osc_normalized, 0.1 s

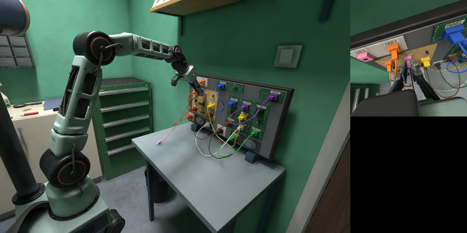R 716 31 282, 70 -9 -71, -13 -99 -1, 12. Base. Camera -13 -516 488, 65 67 -37, 72 -69 2

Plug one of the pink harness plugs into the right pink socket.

[0.004, -0.001, 0.005, 0.000, 0.000, 0.000, 1.00, 0.000, 0.000, 0.000]
